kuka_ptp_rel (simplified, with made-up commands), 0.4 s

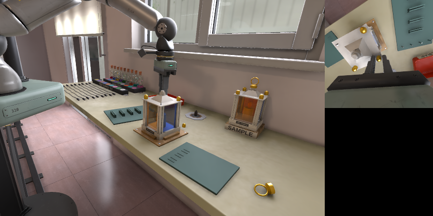R joints -61 53 -56 92 49 62 135, 551 243 887, 0 0 -100, -60 80 0, 20. Torso joints 498. Base. Camera 715 -400 1052, -23 91 -33, 96 26 5

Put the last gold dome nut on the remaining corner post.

PTP_REL {A1 3.07, A2 0.43, A3 0.66, A4 -6.91, A5 -2.26, A6 3.91, A7 -6.86}
GRIP(29.8)
